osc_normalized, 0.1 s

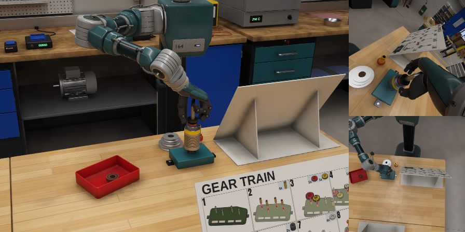R 540 -79 1017, 1 0 -100, -22 98 -1, 49, tips 15 15 124, 24 79 126, 6 79 125, -10 40 66, -21 39 60. Base. Camera 1736 -421 1583, -89 21 -41, 22 97 1

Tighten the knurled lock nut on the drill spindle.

[-0.001, 0.004, -0.002, 0.004, 0.001, 0.338, -0.02, 0.000, 0.000, 0.000, 0.000, 0.000, 0.000, 0.000, 0.000, 0.000, 0.000, 0.000, 0.000, 0.000, 0.000, 0.000, 0.000, 0.000, 0.000]
